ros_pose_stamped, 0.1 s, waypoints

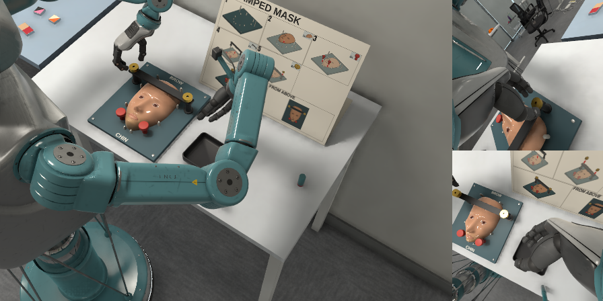R 452 -172 140, -73 28 -62, 67 14 -73, 40, tips 15 19 125, 24 74 126, 6 74 125. L 449 137 99, 0 0 -100, 98 -19 0, 35, tips 15 -22 124, 24 -72 125, 7 -72 126. Base. Camera -46 -733 1154, 38 38 -84, 72 -69 2
right_pose: {position: {x: 0.4524, y: -0.1715, z: 0.1396}, orientation: {x: -0.631, y: -0.642, z: 0.175, w: 0.398}}
right_gripper: {position: 0.0399}
right_thumb: {thumb_x: 0.0152, thumb_y: 0.0193, thumb_z: 0.1247}
right_index: {index_x: 0.0237, index_y: 0.0744, index_z: 0.1257}
right_middle: {middle_x: 0.0062, middle_y: 0.0739, middle_z: 0.1255}
left_pose: {position: {x: 0.4486, y: 0.1367, z: 0.0992}, orientation: {x: -0.771, y: -0.637, z: -0.001, w: 0.001}}
left_gripper: {position: 0.0354}
left_thumb: {thumb_x: 0.0151, thumb_y: -0.0217, thumb_z: 0.1241}
left_index: {index_x: 0.0236, index_y: -0.0718, index_z: 0.1251}
left_middle: {middle_x: 0.0065, middle_y: -0.0724, middle_z: 0.1257}
base: {forward: 0.0000, left: 0.0000, turn_left: 0.000}

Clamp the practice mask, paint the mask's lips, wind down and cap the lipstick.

right_pose: {position: {x: 0.4217, y: -0.2673, z: 0.1292}, orientation: {x: -0.500, y: -0.618, z: -0.058, w: 0.604}}
right_gripper: {position: 0.0395}
right_thumb: {thumb_x: 0.0154, thumb_y: 0.0192, thumb_z: 0.1247}
right_middle: {middle_x: 0.0062, middle_y: 0.0730, middle_z: 0.1254}
left_pose: {position: {x: 0.4486, y: 0.1364, z: 0.0985}, orientation: {x: -0.772, y: -0.635, z: -0.001, w: 0.001}}
left_gripper: {position: 0.0357}
left_thumb: {thumb_x: 0.0149, thumb_y: -0.0216, thumb_z: 0.1241}
left_index: {index_x: 0.0235, index_y: -0.0717, index_z: 0.1251}
left_middle: {middle_x: 0.0065, middle_y: -0.0723, middle_z: 0.1258}
base: {forward: -0.0001, left: 0.0003, turn_left: 0.000}
